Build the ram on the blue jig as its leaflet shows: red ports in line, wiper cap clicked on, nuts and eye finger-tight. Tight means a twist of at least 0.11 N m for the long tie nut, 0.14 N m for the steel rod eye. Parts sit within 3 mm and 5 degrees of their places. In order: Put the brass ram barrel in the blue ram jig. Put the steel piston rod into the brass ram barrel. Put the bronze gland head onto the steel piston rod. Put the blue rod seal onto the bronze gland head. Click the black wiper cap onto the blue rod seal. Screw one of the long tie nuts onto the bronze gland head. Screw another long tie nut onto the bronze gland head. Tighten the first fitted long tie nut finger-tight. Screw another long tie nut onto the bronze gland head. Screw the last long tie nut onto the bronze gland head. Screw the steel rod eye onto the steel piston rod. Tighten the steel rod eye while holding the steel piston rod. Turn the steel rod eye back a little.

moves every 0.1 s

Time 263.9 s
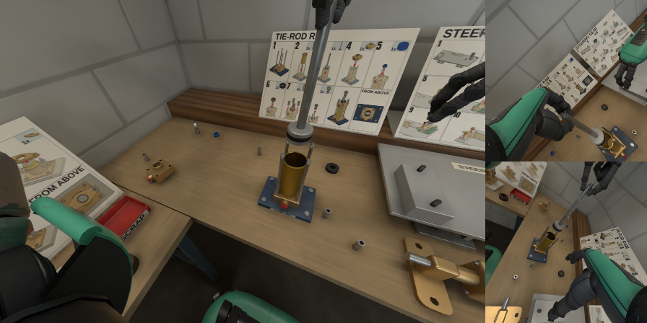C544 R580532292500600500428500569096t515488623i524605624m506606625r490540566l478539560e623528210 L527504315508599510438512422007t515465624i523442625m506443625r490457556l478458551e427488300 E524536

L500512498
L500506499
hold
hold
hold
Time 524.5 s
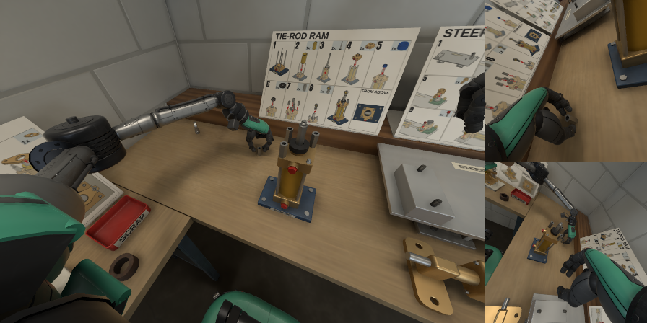C544 R580532291500600500428500569026t514526624i524567625m506567625r490540566l479539559e623523207 L511600365500600500401500489024t515473625i524435626m506434625r490460566l479461559e422544312 E524536

Li500506500
Lt500495500i500506500m500505500
Lt500495500i500506500m500505500
Lt500495500i500507500m500505500
Lt500500499i500502499m500505500
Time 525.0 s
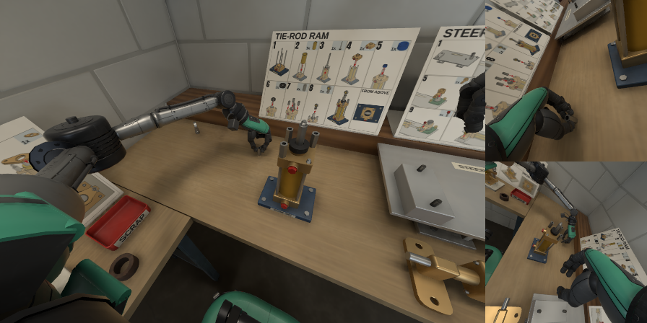C544 R580532291500600500428500569026t514526624i524567625m506567625r490540566l479539559e623523207 L511599365500600500401500489009t515466625i525443627m506442625r490460566l479461559e422544312 E524536

Lt500500499i499501499m500505500
Lt500494498i499505498m500501499
Lt501486497i499508498m500502498r500500498l500500498
Lt501484496i498509498m500503498r500500497
Lm500505498l501500497
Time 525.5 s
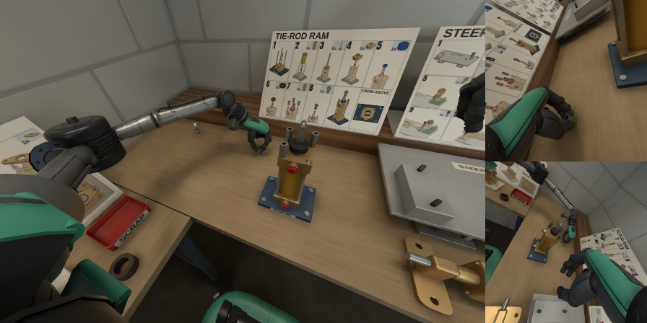C544 R580532291500600500428500569026t514526624i524567625m506567625r490540566l479539559e623523207 L511599365500600500401500489006t514464624i525444626m506442625r490460564l479461558e422544312 E524536

Lt502488496m500506497r500500497
Lr500500497l501500498
Lr500500497l500500498
L500499500
L499491500r500500497l500500498
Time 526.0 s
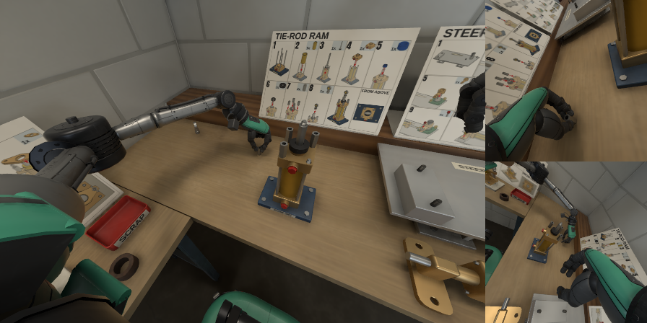C544 R580532291500600500428500569026t514526624i524567625m506567625r490540566l479539559e623523207 L511599365500600500401500489006t514464624i524444626m506443625r490460560l479461554e422544312 E524536

L500479499500501500500
L501461497r500499498l500499498
L502447494500502500500e498480501
L504439488500503500500t503487496r499499499l500499499e498476501
L507438482500503500500r499499499l500499499e499477501
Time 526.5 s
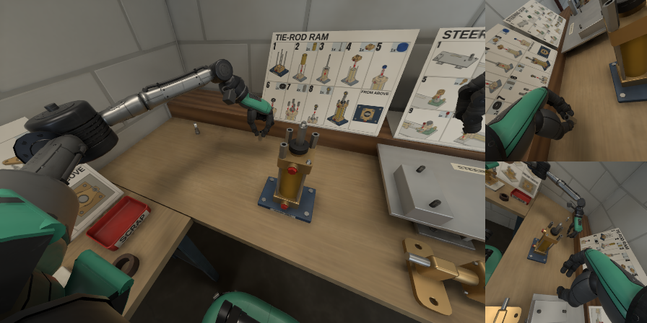C544 R580532292500600500428500569026t514526624i524567625m506567625r490540566l479539559e623523207 L512577362500600500400500492006t515464624i524444626m506443625r490459557l479459552e421537313 E524536

L509441474499503500500e500480501
L511443469499503500500t503485495i498509496m499507497r500499499l500499499e500481500
L513446464t503484494i498510496m499508496r500499499e501481500
L514449460500502500500t503483494i498510496r500499499e504482501
L515453456500503500500t502483494i497510496m500506497e505483501
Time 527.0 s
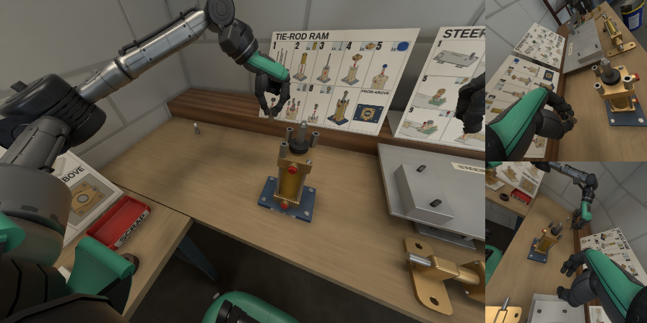C544 R580532291500600500428500569026t514526624i524567625m506567625r490540566l479539559e623523207 L518549345500600500400500496004t515463624i525445626m505444624r490457556l478458551e421527313 E524536

L516455454499503500500e507482501
L517457453499503500500e511481502
L517458453499503500500e514479502
L518463452499503500500
L517473452500503500500t502486495i498510497m500505498
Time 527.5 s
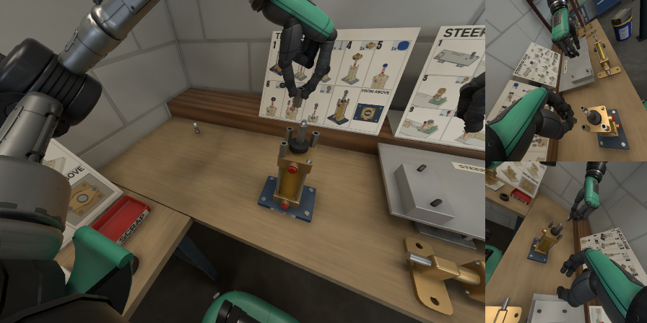C544 R580532291500600500428500569026t514526624i524567625m506567625r490540566l479539559e623523207 L526528321500600500400500501004t514463624i524444626m505443625r490457556l478458551e426517314 E524536

L515492458500504500500t502489496i498508497m500504498
L512511466500504500500
L508534477499503500500t502488496i497509497
L505547485499503500500i498508497e492516501
L502547493i498509497
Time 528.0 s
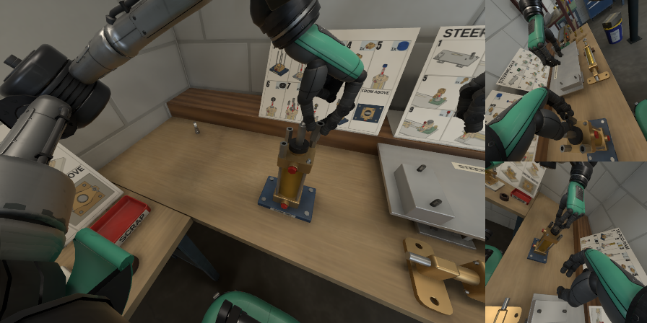C544 R580532291500600500428500569026t514526624i524567625m506567625r490540566l479539559e623523207 L531541307500600500400500507005t514463624i525445626m505443625r490457556l478458551e428519314 E524536

L501535497500502500500
L500520499t503486495m500506497
Lt502488496i497508497m500504498
L500500500
hold
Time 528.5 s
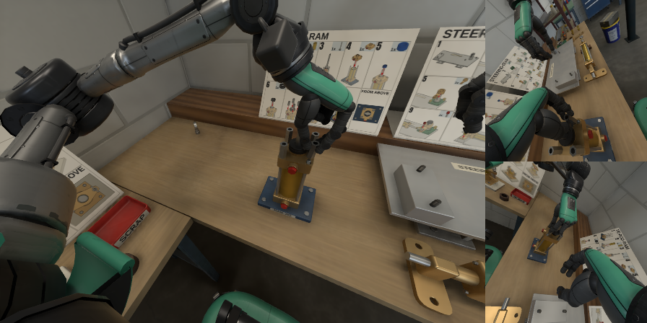C544 R580532291500600500428500569026t514526624i524567625m506567625r490540566l479539559e623523207 L531548307500600500400500508005t514463624i524444626m505443625r490457556l478458551e426523315 E524536

L500500500499500499500
L498502499497500497500
L497505499496500496500
L497507499497500497500
L499507500498500498500
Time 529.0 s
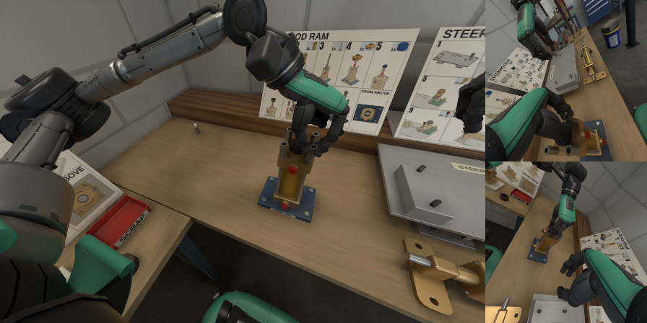C544 R580532291500600500428500569026t514526624i524567625m506567625r490540566l479539559e623523207 L531550306504600495400504508005t514463624i524444626m505443625r490457556l478458551e424525314 E524536

L500505500
hold
Lt503487496i498509496m501505498
Lt503485495i498510496m501506498
L500502500500501501500t504482493i497512495m500507497
L500501500500508501500t503480493
L500501500500517500500m500508497
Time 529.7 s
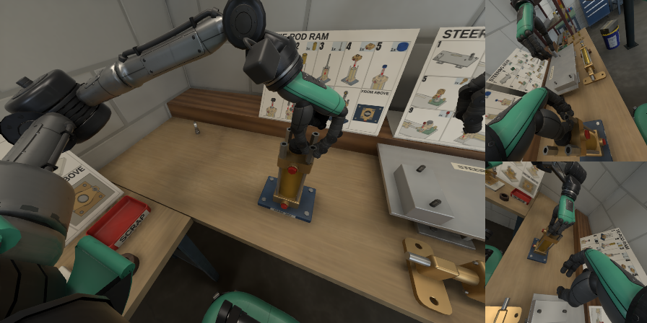C544 R580532291500600500428500569026t514526624i524567625m506567625r490540566l479539559e623523207 L531551306504600495401505512004t515463624i524445626m506443624r490457556l478458551e424526314 E524536

L500501500500526500500
L500501501500530500500
L501501500500527501500e519503506
L501501500500521501500t502486495i498509497m500506497
L500501500500513501500t500495498i499503499m500502499
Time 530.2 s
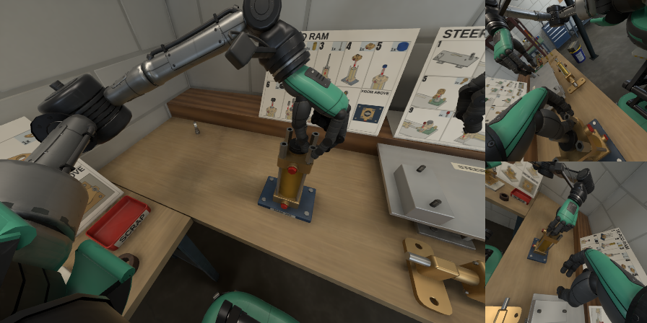C544 R580532291500600500428500569026t514526624i524567625m506567625r490540566l479539559e623523207 L531551307502600494415505552004t515463624i525444626m506443625r490457556l478458551e432529317 E524536

L500501499502504500500t500501500i500499500m500499500
L500501497511492499500t500501500m500498500
L499501496521481498500t500501500i500498500m500497500
L500501493531472497500t500502500i499498500
L501502493535466497500t500505499i500494499m500494500r500501501l500501501
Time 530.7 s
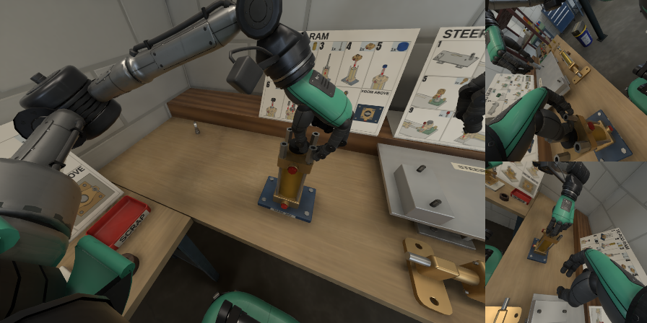C544 R580532291500600500428500569026t514526624i524567625m506567625r490540566l479539559e623523207 L531551306502598520407495535011t515466624i525440626m506440625r490457556l478458551e428524315 E524536

L503501494530461498500t500504500i499494499r500503503
L504500496521456499500i499495499r500502506l501502505
L505499499511451500500i499499500m500500501l501501503
L505499501504447501500i500502500r500500503l501501505e562470498
L505499502501446501500r500500502l500501504e562467490
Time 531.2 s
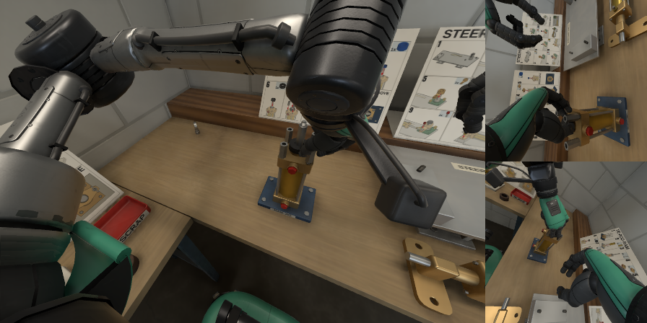C544 R580532291500600500428500569026t514526624i524567625m506567625r490540566l479539559e623523207 L531551306473587541410493456019t515470624i524436625m506436626r490460562l479460556e446509315 E524536

L504499502500446501500r500500502l500501504e556456478
L503499502500445501500r500500502l500500502e548449468
L502499503500447501500t500497500i500502500m500503500r500500503e543452462
L501499503500457501500t500495500i500505500m500506500e534469469
L501498502500472500500e521481478
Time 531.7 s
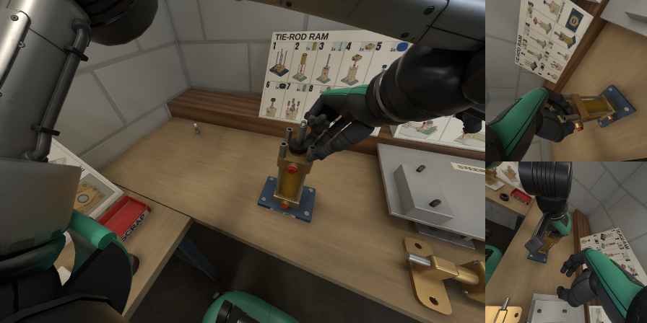C544 R580532292500600500428500569026t514526624i524567625m506567625r490540566l479539559e623523207 L531551306450586505478493403013t515467624i524439625m506439626r490460566l478461559e469488301 E524536

L500499500500498500500t500496500m500506499
L499499497500523500500t500496500i499499500m500501499e483492499
L498499495500543500500t501496498i499502499m500503498
L496500495501554500500t501489496i499506498m500507497r500499498l501500498
L496500496501559499500t501482493i499510497m500511495r500500497
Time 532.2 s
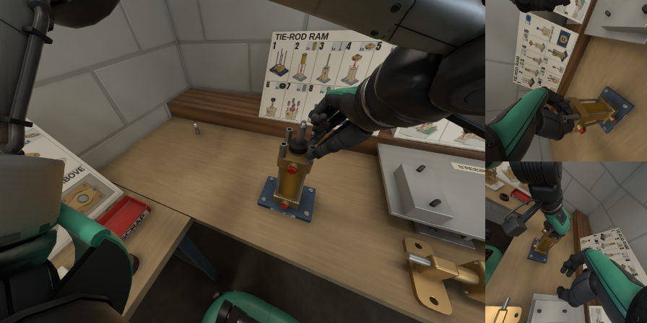C544 R580532291500600500428500569026t514526624i524567625m506567625r490540566l479539559e623523207 L531551306455586524441492419008t516464624i524441625m506441626r490460566l479461559e459486302 E524536

L495500497500561499500t500482493i498510497r500500497l501500497
L494500498500561500500r500500497
L494499499500560500500t500482493r500500497l501500498e430539510
L495499500500556499500i499508497r500500497l500500498e440538503
L496499502500551499500r500500497l500500498
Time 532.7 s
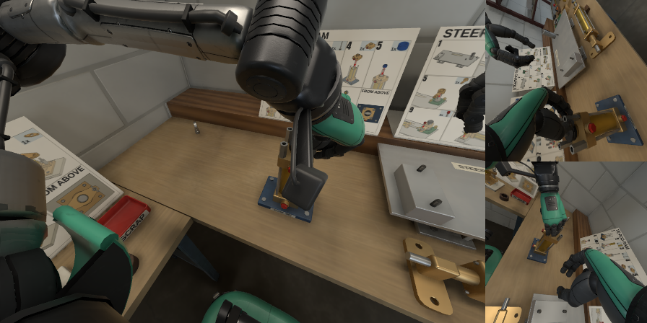C544 R580532291500600500428500569026t514526624i524567625m506567625r490540566l479539559e623523207 L531551305498586550401492510006t516463624i523442625m507442625r490460561l479461555e427501308 E524536

L497499502500543499500
L498499502500535499500t499482493r500499497l500499498
L499499502500524499500t499491497i499504499m499505498r500500499l500500499
L500499502500513499500t500499500i499500500m500501500r500500501l500500501
L501499501500498500500t500501500i500499500m500499500
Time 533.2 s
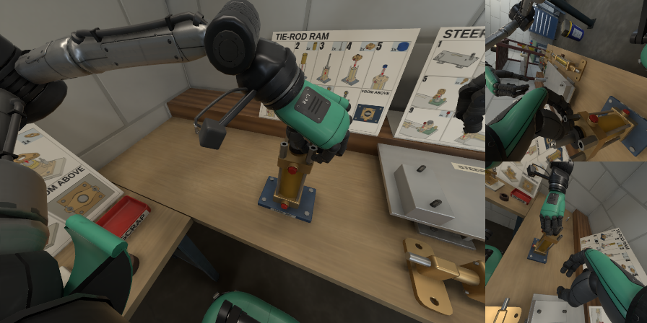C544 R580532291500600500428500569026t514526624i524567625m506567625r490540566l479539559e623523207 L530551306525586544420493559008t517464624i524442625m506441626r491460558l479460553e417512308 E524536

L503499500499480500500t500501500i500499500m500498500e506485498
L504500499499466500500t499502499i500498499m500498499
L504500499500458500500t499502500i500498500m500498500
L504500499500454500500i500498500m500498500e538465498
L505499500499447500500i500498500e552459495
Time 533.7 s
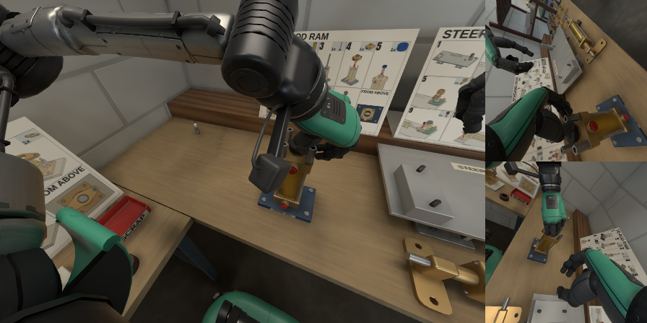C544 R580532291500600500428500569026t514526624i524567625m506567625r490540566l479539559e623523207 L531551306497586550401493507014t516468624i524439625m507438626r491460560l479460554e427500308 E524536

L505500500499442500500i500499500m500499500r500500501e565460491
L505499501500439500500t499501500r500500502l500500502e571467488
L505499502500439501500e571476485
L504499503500439501500r500500502e566486484
L502500503500442501500t499497500i500502500m500504499r499500505l501501504e557495485
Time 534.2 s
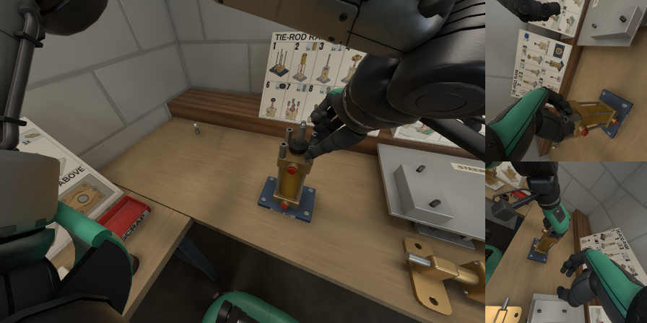C544 R580532292500600500428500569026t514526624i524567625m506567625r490540566l479539559e623523207 L531551306456587523443493418016t515469624i524438625m507437626r491460562l478460556e459486302 E524536

L501500502500453501500t500495500i500504500m500506499
L500500502499466501500i500504500m500505500r500500503
L500500501499481501500t500501500i500505500m499500500
L499500500500494501500t500498499i499500500m500501499
L499500498500512500500t501490497i499502499m500505498r500500499l500499499
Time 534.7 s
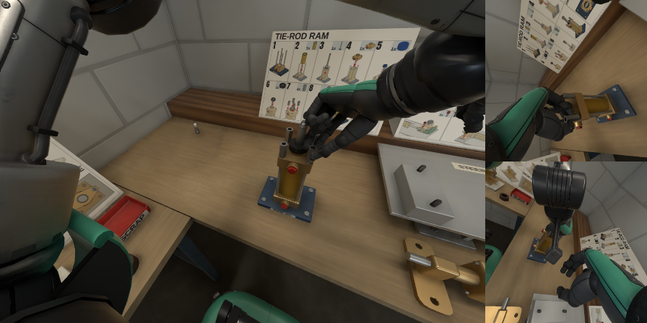C544 R580532291500600500428500569026t514526624i524567625m506567625r490540566l479539559e623523207 L532550306450586498491493401011t515467624i524441626m506440625r490460566l479461560e472487299 E524536

L498500496500529500500t502484495i498506497m500508497r500500497l500500497e478495504
L497500496500544500500t502480493i498510496m499510496l501500497e464495507
L497500496500554500500t501483494i499508497m499509496r500500497l501500497e451500511
L496500496500559500500t500482493i499509497m499510495r500500497l501499497e439510516
L495500497500561499500r500500497e431521517
